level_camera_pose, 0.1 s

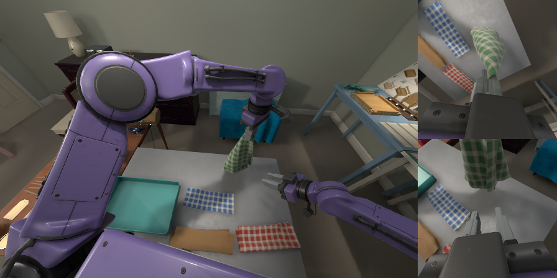R 244 536 253, -51 64 57, 75 0 66, 30. L 154 387 359, 0 100 0, 75 0 66, 5. Base. Camera 729, 0 75 66, 100 0 0
R561634313449564557575500566030 L539597340500600500575500566005 B500500500

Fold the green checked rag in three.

L539597340500600500575500566003
